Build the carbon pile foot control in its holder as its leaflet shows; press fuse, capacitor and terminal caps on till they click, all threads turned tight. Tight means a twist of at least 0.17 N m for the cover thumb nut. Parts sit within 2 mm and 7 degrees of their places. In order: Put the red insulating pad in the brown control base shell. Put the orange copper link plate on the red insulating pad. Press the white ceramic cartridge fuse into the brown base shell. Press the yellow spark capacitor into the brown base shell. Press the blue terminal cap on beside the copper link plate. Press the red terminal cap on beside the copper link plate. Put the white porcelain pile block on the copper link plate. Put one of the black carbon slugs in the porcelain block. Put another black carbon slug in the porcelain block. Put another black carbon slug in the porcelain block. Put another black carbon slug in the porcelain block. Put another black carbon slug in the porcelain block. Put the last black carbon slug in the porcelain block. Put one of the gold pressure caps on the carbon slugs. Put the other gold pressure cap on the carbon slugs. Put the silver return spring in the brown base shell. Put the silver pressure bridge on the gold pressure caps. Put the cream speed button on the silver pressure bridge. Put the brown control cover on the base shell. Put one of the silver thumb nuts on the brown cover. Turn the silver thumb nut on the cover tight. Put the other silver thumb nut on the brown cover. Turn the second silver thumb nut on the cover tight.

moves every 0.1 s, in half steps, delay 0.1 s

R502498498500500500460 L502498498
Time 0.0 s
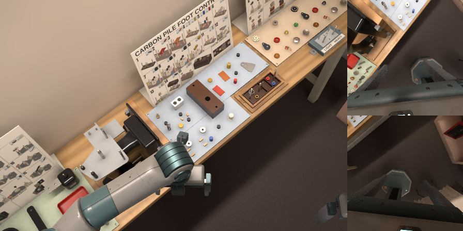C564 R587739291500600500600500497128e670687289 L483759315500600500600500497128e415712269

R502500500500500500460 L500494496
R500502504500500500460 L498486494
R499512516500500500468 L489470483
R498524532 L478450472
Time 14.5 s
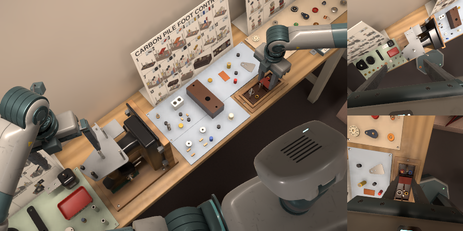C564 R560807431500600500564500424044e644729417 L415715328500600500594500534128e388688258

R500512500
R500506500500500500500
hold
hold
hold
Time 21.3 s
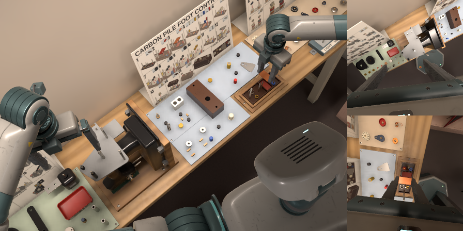C564 R560797431500600499564499423044e643725417 L415715328500600500594500534128e388688258

R504548498
R502530498
hold
hold
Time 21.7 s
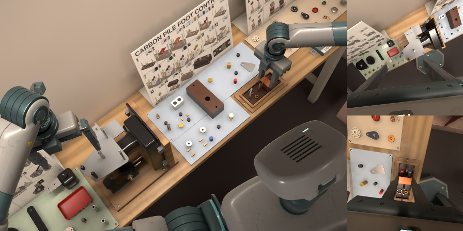C564 R560804431500600499564499423044e643728417 L415715328500600500594500534128e388688258

hold
hold
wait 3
R502502498
R502504498
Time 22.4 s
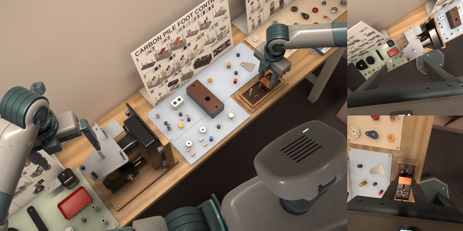C564 R560805431500600499564499423044e643728417 L415715328500600500594500534128e388688258

R502512498
R502516500
R502516500
R502512500
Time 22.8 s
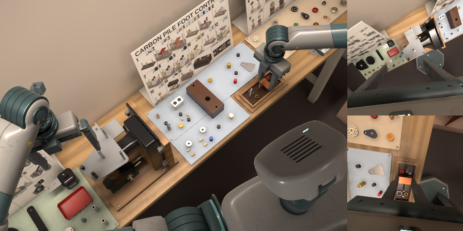C564 R560807431500600499564499423044e643729417 L415715328500600500594500534128e388688258

hold
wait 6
R500500500
R498500500
hold
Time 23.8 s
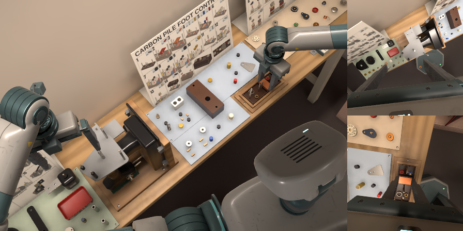C564 R560808431501600499564499423044e643730417 L415715328500600500594500534128e388688258

hold
hold
R502500498
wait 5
R502500498500500500510
R502500498500500500506
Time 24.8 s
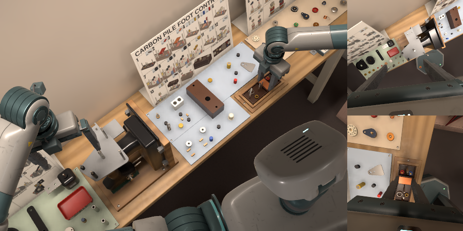C564 R560808431500600500564499423044e643730417 L415715328500600500594500534128e388688258

hold
hold
R502496500
R502488500
R496470498500498500500
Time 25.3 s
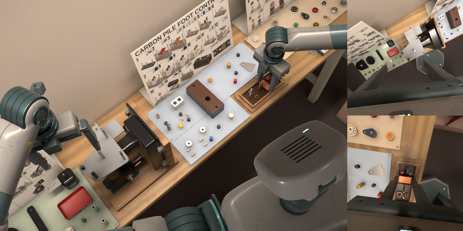C564 R560808431500600499564499423050e643730417 L415715328500600500594500534128e388688258

R488444495500494500500
R467422488500488500500
R440410480500480500500
R414418472500474500500e422458530
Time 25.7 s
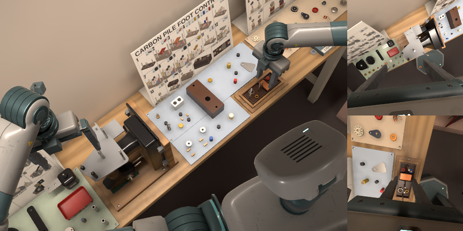C564 R557799430500600500567500426050e640725419 L415715328500600500594500534128e388688258

R393434466500468500500e396462534
R381458463500466500500
R375476461500464500500
R373488459500464500500
